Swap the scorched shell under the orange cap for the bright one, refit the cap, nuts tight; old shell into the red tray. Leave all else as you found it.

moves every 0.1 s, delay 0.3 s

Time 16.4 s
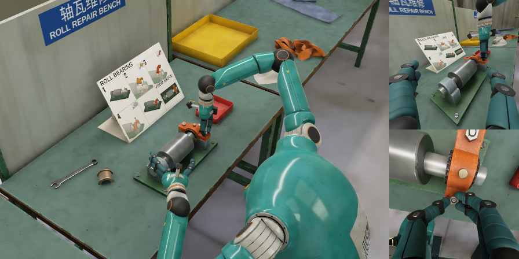C540 R516780589500600500509500600008t500484645i512510647m488509646e587704605 L486758522487507599597523511126t500575645i512426647m488426647e487787398

R500501501500443500500
R500501500500443500500e500505502
R500501500501447499500t500509496i500494498m500498499
R500501501501466499500
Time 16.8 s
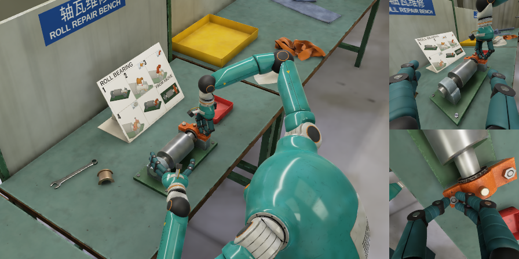C540 R516780589499600500431500572007t500484645i512510647m488507646e588705606 L486758522487507599597523511126t500575645i512426647m488426647e487787398

R500501501500487500500t500506498
Rt500503499i500496499m500500499
hold
hold
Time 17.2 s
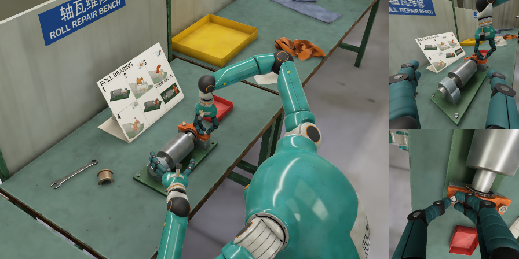C540 R516780589500600500404500529004t500486644i512509646m488507645e587706606 L486758522487507599597523511126t500575645i512426647m488426647e487787398

R500501500t500501500i500499499m500503501
R500500500500502500500t500498500i500504499m500507501
R499498501500508500500t500496501i500507500m500510502
R499497501500517500500t500496501i500507500
R500498500500535500500t500497501i500506501
R500499499500551500500i500503500
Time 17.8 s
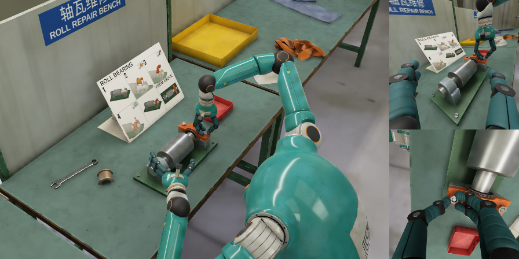C540 R516780589500600500405500531009t500485645i512511646m488511645e588706606 L486758522487507599597523511126t500575645i512426647m488426647e487787398

R500500499500558500500i500501500e500499500
R500500500500559501500
R500500500500560501500
R500500499500560500500
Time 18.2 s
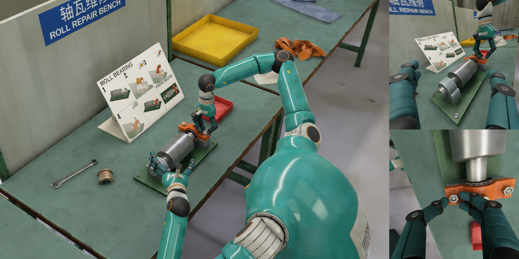C540 R516779589500600500438500578019t500482646i512518647m488517647e587705605 L486758522487507599597523511126t500575645i512426647m488426647e487787398

R500500500500560500500
R500500500500560500500e500498499
R500500500500560501500
R500500500500560501500
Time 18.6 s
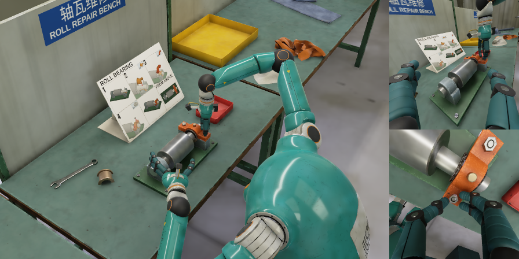C540 R516779589500600500521500598019t500481646i512518647m488517647e587703605 L486758522487507599597523511126t500575645i512426647m488426647e487787398

R500499500500560500500
R500500500500560500500e499497498
R500500500500560500500
R500500500500560500500
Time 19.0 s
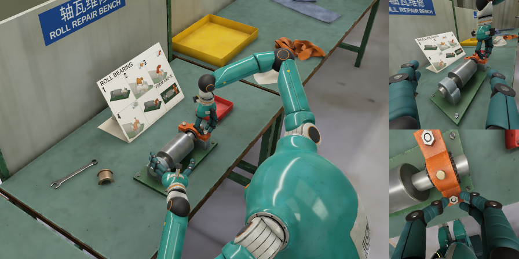C540 R516779589500600500590500545019t500481646i512518647m488517647e587702604 L486758522487507599597523511126t500575645i512426647m488426647e487787398

R499500500500560500500
R499500500500560501500e500497498
R500500500500560501500
R501500500500560500500
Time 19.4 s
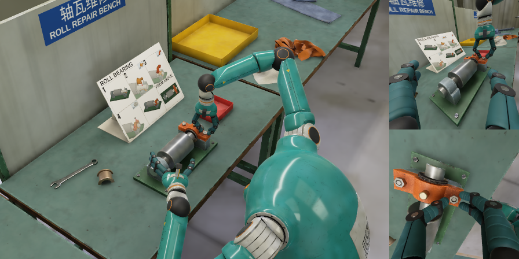C540 R516779589500600500591500458019t500481646i512518647m488517647e586699602 L486758522487507599597523511126t500575645i512426647m488426647e487787398

R500500500500561500500
R500500500500560500500e499494496
R500501500500560501500
R500502500500558501500
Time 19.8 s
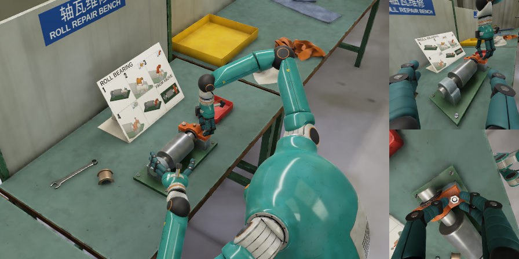C540 R516779589500600500524500403019t500481646i512518647m488517647e586697601 L486758522487507599597523511126t500575645i512426647m488426647e487787398

R500503500500546500500
R500503500500531500500
R500502500500516500500
R500501500
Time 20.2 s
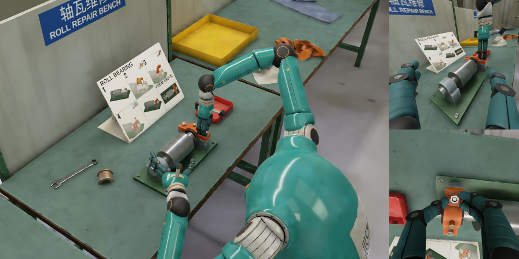C540 R516779589500600500442500418019t500481646i512518647m488517647e585694598 L486758522487507599597523511126t500575645i512426647m488426647e487787398

hold
hold
Rt500505500i500496500m500496500
Rt500506500i500495500m500495500
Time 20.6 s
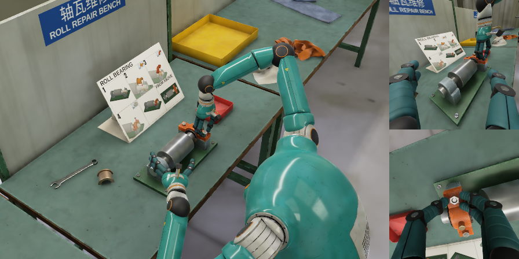C540 R516780589500600500427500432019t500481646i512518647m488517647e585693597 L486758522487507599597523511126t500575645i512426647m488426647e487787398

Rt500506500i500495500m500495500
Rt500500499i500495500m500495500
Ri500499500m500495500
Rm500495500
Rm500494500
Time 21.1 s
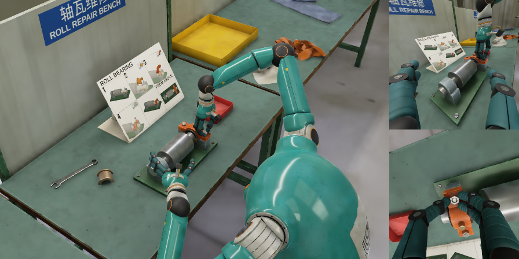C540 R516780589500600500427500432011t500485646i512514647m488513647e585693597 L486758522487507599597523511126t500575645i512426647m488426647e487787398

R500500500500499500500i500499500m500497500
R500500500500492500500t500504499i500496499m500498499e502504504
R501500500500482500500t500507498i500494498m500495497
R501501501500465500500t500509497i500493497m500494496
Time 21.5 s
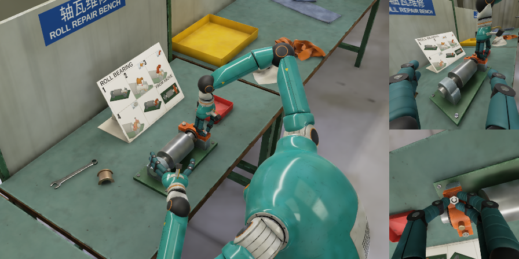C540 R516780589500600500427500432010t500484645i512513647m488509648e585693597 L486758522487507599597523511126t500575645i512426647m488426647e487787398

R500500500500451499500m500493497
R500500500500445499500t500506498i500494498
R500500500500444500500t500507497
R501500500500443500500m500493497e503510507
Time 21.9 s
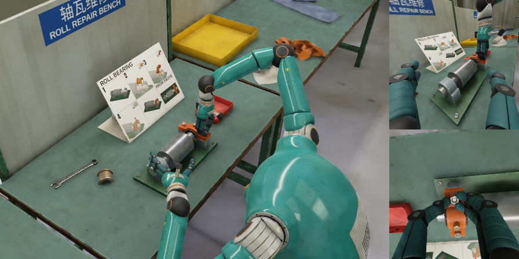C540 R516780589500600500458500409007t500486645i512511646m488508646e585696600 L486758522487507599597523511126t500575645i512426647m488426647e487787398

R501501500500443500500i500494498
R501501501500443499500
R501500501500443499500
R501501501500443500500
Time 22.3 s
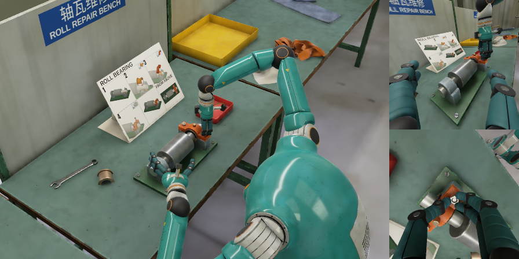C540 R516780589500600500540500408006t500486645i512510646m488508647e586699602 L486758522487507599597523511126t500575645i512426647m488426647e487787398

R501501501500444500500
R501501501501443500500e501507504
R500501501501443500500
R500501502500443499500
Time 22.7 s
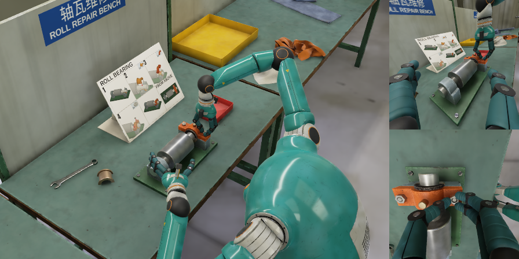C540 R516780588500600500595500469006t500486645i512510646m488508646e586701603 L486758522487507599597523511126t500575645i512426647m488426647e487787398

R500501502500443499500
R500501502500443500500
R500501501500443500500
R500501501500443500500e501505503
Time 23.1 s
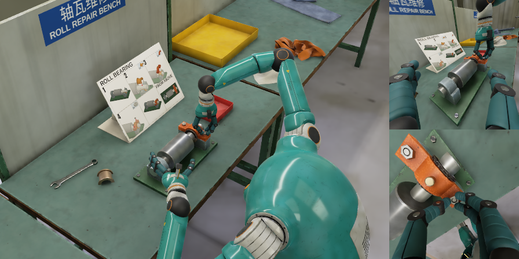C540 R516780588500600500586500550006t500485645i512510646m488508646e587703604 L486758522487507599597523511126t500575645i512426647m488426647e487787398

R499501501500443500500
R499501501500444500500
R499501501501444500500
R499501501500443500500e501505503
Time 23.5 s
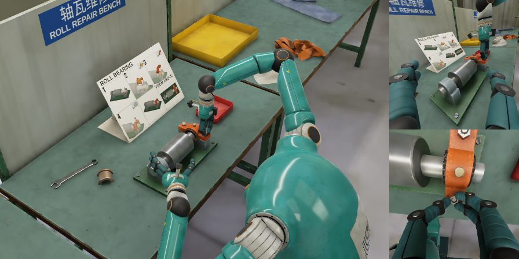C540 R516780588500600500519500598006t500485645i512510646m488507646e587704605 L486758522487507599597523511126t500575645i512426647m488426647e487787398

R499501501500442500500
R499501501500443500500
R499501500500447500500t500509497i500496499m500495498
R500501500500467500500
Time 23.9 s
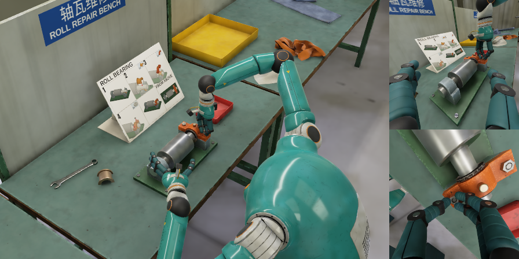C540 R516780589500600500440500580006t500485645i512510646m488507646e587706606 L486758522487507599597523511126t500575645i512426647m488426647e487787398

R500501500500488500500
hold
hold
R499501500t500506498i500496499m500496499
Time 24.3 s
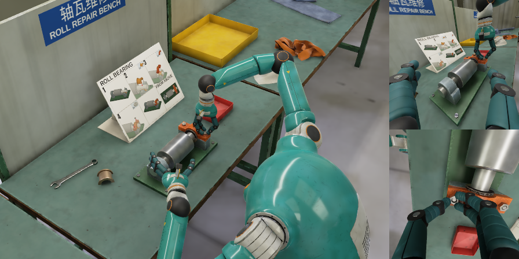C540 R517780589500600500405500530006t500486645i512510646m488508646e588706606 L486758522487507599597523511126t500575645i512426647m488426647e487787398

R499500500500502500500t500502499i500499499m500498499
R499498500500508500500t500499500i500501500m500501500
R499497500500517500500t500498500i500502500m500502500
R500498500500534500500t500497500i500504500m500504500e500500500
R500499500500551500500t500496500i500505500m500504500
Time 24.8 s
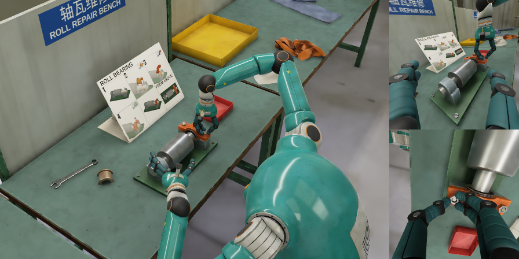C540 R516780589500600500405500532007t500485645i512510646m488508647e587706606 L486758522487507599597523511126t500575645i512426647m488426647e487787398

R500500500500558500500t500498500i500505500m500508500
R500499500500559501500
R500500500500560501500e500499499
R500500500500561500500i500501500
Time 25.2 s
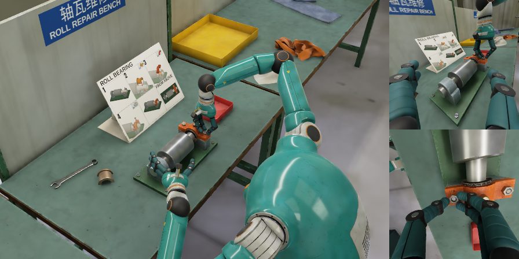C540 R516779589500600500438500578015t500481645i512514646m488512647e587705605 L486758522487507599597523511126t500575645i512426647m488426647e487787398

R500500500500561500500
R500499500500560500500
R500500499500560500500e499498499
R500500500500560500500
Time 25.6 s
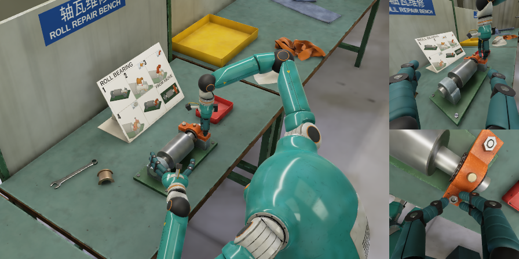C540 R516779589500600500523500597019t500481645i512517646m488517647e587704605 L486758522487507599597523511126t500575645i512426647m488426647e487787398

R500501500500560500500
R500500500500560501500
R500500500500560500500e500497498
R500500500500560500500
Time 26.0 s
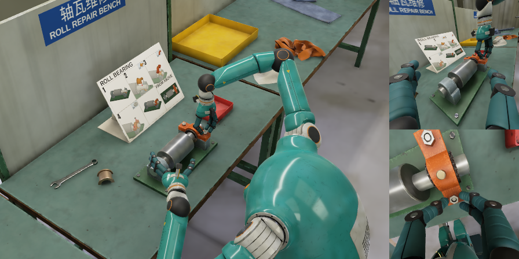C540 R516779589500600500590500544019t500481645i512517646m488518647e587702604 L486758522487507599597523511126t500575645i512426647m488426647e487787398

R500500500500561500500
R500499500500560500500
R500500500500559500500e499496498
R500500500500560500500
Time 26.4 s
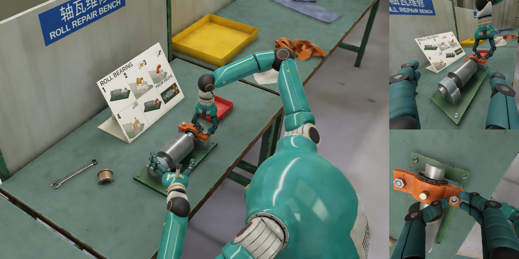C540 R516779589500600500590500457019t500481645i512517646m488518647e587700603 L486758522487507599597523511126t500575645i512426647m488426647e487787398

R500501500500560500500
R500501500500560501500
R500501500500560501500e499495496
R500501500500557500500
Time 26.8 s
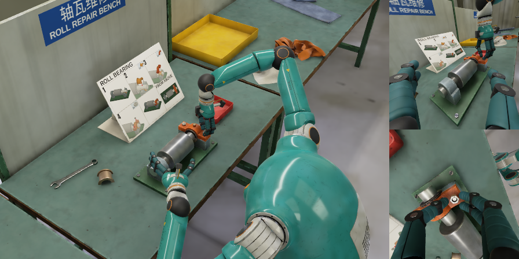C540 R516779589500600500523500403019t500481645i512517646m488518647e586698601 L486758522487507599597523511126t500575645i512426647m488426647e487787398

R500503500500546500500
R499503500500531500500
R500502500500516500500
hold
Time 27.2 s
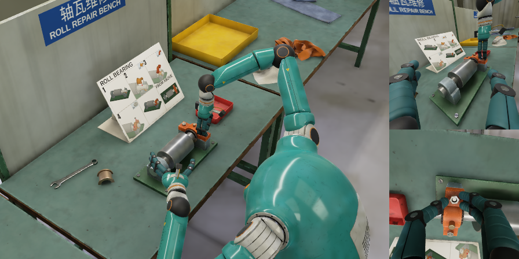C540 R516779589500600500442500418019t500481645i512517646m488518647e585695599 L486758522487507599597523511126t500575645i512426647m488426647e487787398

hold
Rt500503500i500496500m500495500
Rt500504500i500495500
Rt500504500m500495500
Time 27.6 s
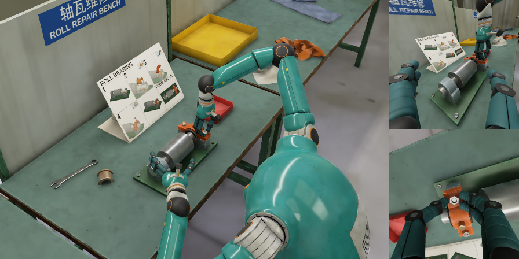C540 R516780589500600500426500432019t500481645i512517646m488518647e585694598 L486758522487507599597523511126t500575645i512426647m488426647e487787398

Rt500504500i500495500m500494500
Rt500499500i500495500m500495500
Ri500499500m500494500
Ri500501500m500493500
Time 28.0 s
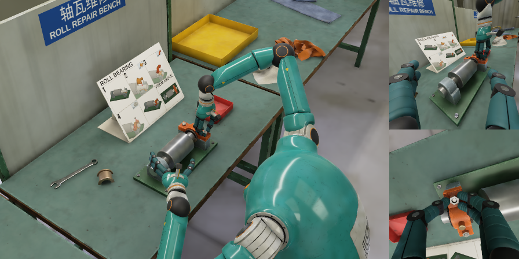C540 R516780589500600500427500432012t500484645i512513647m488513647e585694598 L486758522487507599597523511126t500575645i512426647m488426647e487787398

R500501500500499500500t500503499i500498499m500498499
R501501500500492500500t500507498i500495498m500497498
R501500500500482500500t500508498i500493498
R500500500500466500500i500494498m500496498
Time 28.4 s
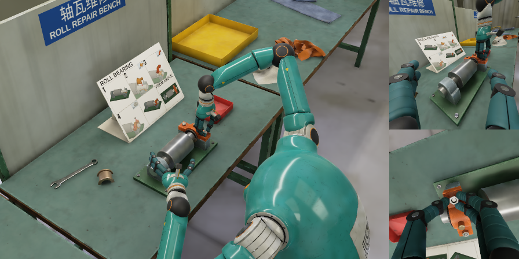C540 R516780589500600500427500432010t500483645i512512647m488508648e585694598 L486758522487507599597523511126t500575645i512426647m488426647e487787398

R500500500500451499500e501509507
R500500500500444499500
R500500500500443500500i500494498m500495498
R501500500500443500500t500507497m500494497
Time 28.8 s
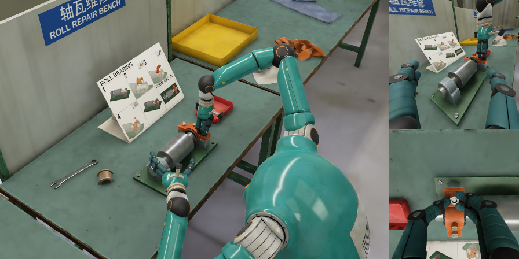C540 R516780589500600500467500406008t500485645i512511647m488509647e586696600 L486758522487507599597523511126t500575645i512426647m488426647e487787398

R501500500500443500500t500508497i500493497m500493497
R501500501500443499500e501507504
R501500501500443499500
R501500501500443500500
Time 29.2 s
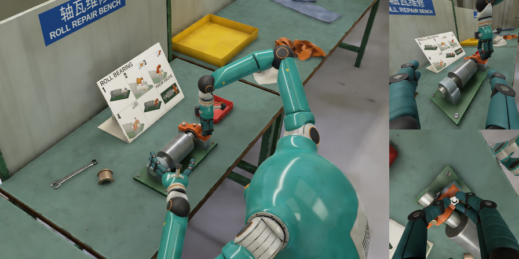C540 R516780589500600500549500413007t500485645i512510647m488509647e586699602 L486758522487507599597523511126t500575645i512426647m488426647e487787398

R501500501500443500500
R501500501501443500500
R500500501501443500500e501506504
R500500501500443500500
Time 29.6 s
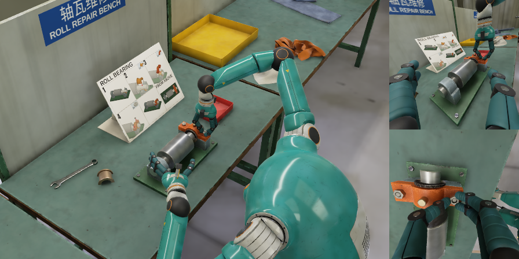C540 R516780588500600500598500479007t500485645i512510646m488509647e586701603 L486758522487507599597523511126t500575645i512426647m488426647e487787398

R500500502500444500500
R500500502500444500500
R500500501501443500500
R500500501501443500500e501506503
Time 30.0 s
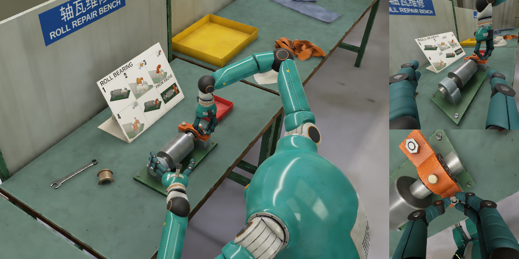C540 R516780588500600500581500559007t500485645i512510646m488509647e587703604 L486758522487507599597523511126t500575645i512426647m488426647e487787398

R500500502500442499500
R499500502500443499500
R499500501500443500500
R500500501500442500500
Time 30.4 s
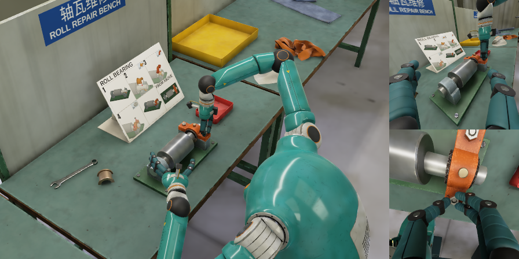C540 R516780589500600500508500600007t500485645i512510646m488508647e587705605 L486758522487507599597523511126t500575645i512426647m488426647e487787398

R500500501500443500500
R499500500500443500500e500504502
R499500500500447500500i500495499m500495498
R500500500500467500500
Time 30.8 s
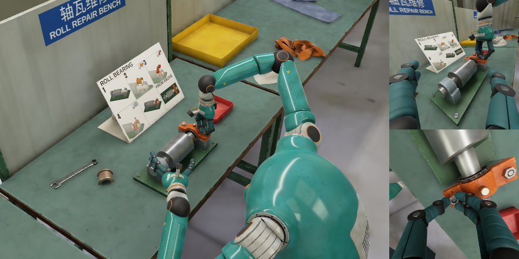C540 R516780589500600500431500572007t500485645i512509646m488508646e587705606 L486758522487507599597523511126t500575645i512426647m488426647e487787398

R500500500500488500500
hold
hold
R499499500t500507497i500496498m500496498
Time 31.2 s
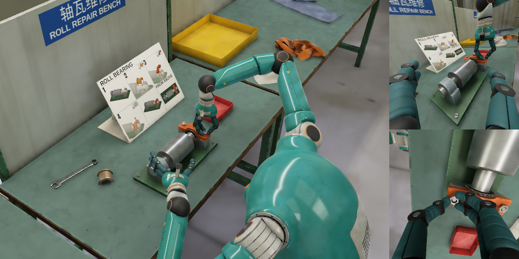C540 R516780589500600500404500530007t500485645i512510647m488508647e587706606 L486758522487507599597523511126t500575645i512426647m488426647e487787398

R499498500500501500500t500502499i500498499m500499499
R500497500500507500500t500499500i500501500m500501500
R500496500500516500500t500498500i500502500m500502500
R500497500500533500500t500497500i500504500m500503500
R500499500500549500500t500496500i500505500m500505500
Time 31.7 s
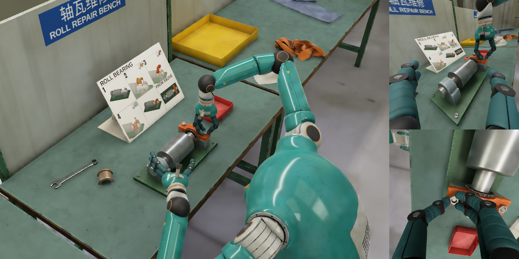C540 R516779589500600500406500534009t500484646i512510647m488509647e587706606 L486758522487507599597523511126t500575645i512426647m488426647e487787398

R500500500500556500500t500498500i500506500m500507500e500500500
R500500500500558500500t500501500m500506500
R500500500500558500500t500501500
R500500500501558501500i500501500
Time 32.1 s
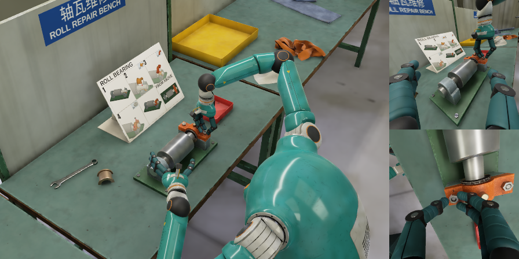C540 R516779589500600500444500583017t500480646i512515647m488513647e587705606 L486758522487507599597523511126t500575645i512426647m488426647e487787398

R500500500501558501500
R500500500500558500500e500498499
R500500500499558500500
R500500500500557500500
